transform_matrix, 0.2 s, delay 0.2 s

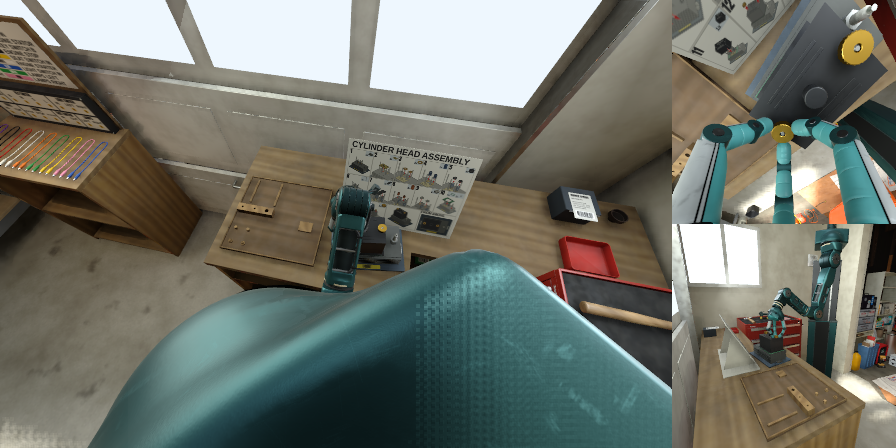R 342 -297 1032, 0 0 -100, -81 58 0, 26, tips 0 -24 151, 17 10 151, -18 10 152. Base. Head -39 61. Camera 80 -41 1711, 37 -30 -88, -63 -77 0
matrix: -0.584 -0.812 0.002 0.342 -0.812 0.584 0.000 -0.297 -0.002 -0.002 -1.000 1.032; gripper: 0.026; thumb: 0.000 -0.024 0.151; index: 0.017 0.010 0.151; middle: -0.018 0.010 0.152
base: 0.000 0.000 0.000
head: -0.687 1.070

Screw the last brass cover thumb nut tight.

matrix: -0.541 -0.841 0.002 0.346 -0.841 0.541 0.000 -0.292 -0.001 -0.002 -1.000 1.055; gripper: 0.025; thumb: 0.000 -0.023 0.151; index: 0.016 0.010 0.150; middle: -0.017 0.010 0.151
